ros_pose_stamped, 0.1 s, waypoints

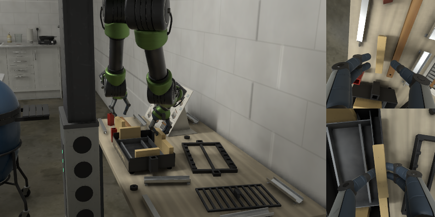R 311 324 121, 5 25 -97, 100 -1 5, 15, tips 0 -16 143, 12 17 146, -12 17 145. L 192 711 125, 0 0 -100, 99 16 0, 44, tips 0 31 145, 12 -30 147, -12 -30 147. Base. Camera -247 -1331 728, 31 91 -26, 95 -32 2
right_pose: {position: {x: 0.3107, y: 0.3236, z: 0.1207}, orientation: {x: -0.703, y: -0.700, z: -0.108, w: 0.072}}
right_gripper: {position: 0.0154}
right_thumb: {thumb_x: 0.0000, thumb_y: -0.0158, thumb_z: 0.1430}
right_index: {index_x: 0.0115, index_y: 0.0167, index_z: 0.1455}
right_middle: {middle_x: -0.0115, middle_y: 0.0167, middle_z: 0.1454}
left_pose: {position: {x: 0.1918, y: 0.7108, z: 0.1253}, orientation: {x: -0.646, y: -0.763, z: -0.001, w: 0.001}}
left_gripper: {position: 0.0438}
left_thumb: {thumb_x: 0.0000, thumb_y: 0.0311, thumb_z: 0.1452}
left_index: {index_x: 0.0115, index_y: -0.0298, index_z: 0.1466}
left_middle: {middle_x: -0.0115, middle_y: -0.0298, middle_z: 0.1465}
base: {forward: 0.0000, left: 0.0000, turn_left: 0.000}

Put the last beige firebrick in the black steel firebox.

right_pose: {position: {x: 0.3104, y: 0.3234, z: 0.1218}, orientation: {x: -0.705, y: -0.697, z: -0.109, w: 0.073}}
right_gripper: {position: 0.0008}
right_thumb: {thumb_x: 0.0000, thumb_y: 0.0106, thumb_z: 0.1297}
right_index: {index_x: 0.0115, index_y: -0.0087, index_z: 0.1336}
right_middle: {middle_x: -0.0115, middle_y: -0.0077, middle_z: 0.1343}
left_pose: {position: {x: 0.1918, y: 0.7108, z: 0.1173}, orientation: {x: -0.648, y: -0.762, z: -0.001, w: 0.004}}
left_gripper: {position: 0.0440}
left_thumb: {thumb_x: 0.0000, thumb_y: 0.0315, thumb_z: 0.1452}
left_index: {index_x: 0.0115, index_y: -0.0303, index_z: 0.1465}
left_middle: {middle_x: -0.0115, middle_y: -0.0303, middle_z: 0.1464}
base: {forward: 0.0005, left: -0.0001, turn_left: 0.001}
